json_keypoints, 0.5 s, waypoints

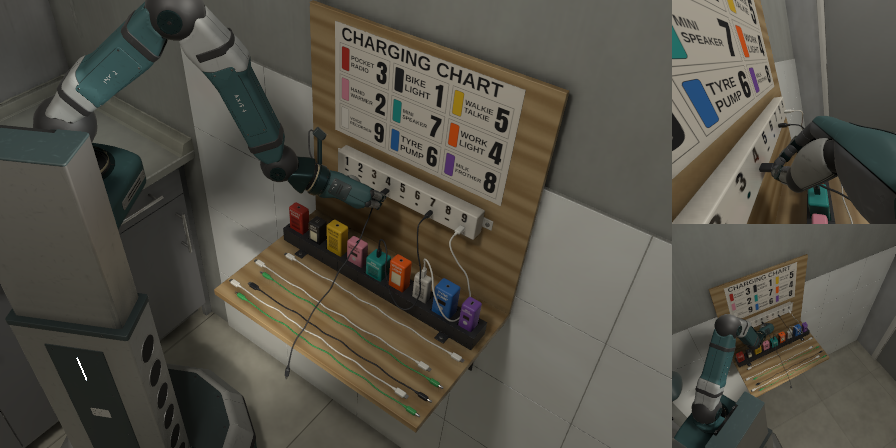R 185 -597 1065, 63 -49 -61, -62 -79 0, 0, tips 15 42 123, 18 54 125, 7 44 66. Base. Camera -921 -696 1989, 73 13 -67, 17 -99 0
{"arm": {"points": [109.9, -538.6, 1137.6, 191.4, -589.5, 1065.0, 179.1, -605.3, 1065.0], "thumb": [15.0, 42.1, 122.6], "index": [17.5, 54.0, 124.6], "middle": [6.7, 44.0, 65.8]}, "base": [0.0, 0.0, 0.000]}

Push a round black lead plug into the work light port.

{"arm": {"points": [103.1, -537.5, 1136.9, 190.0, -582.4, 1065.1, 168.0, -610.5, 1064.9], "thumb": [15.2, 25.9, 124.5], "index": [15.1, 67.7, 125.5], "middle": [5.9, 44.4, 73.1]}, "base": [0.4, 0.0, 0.002]}
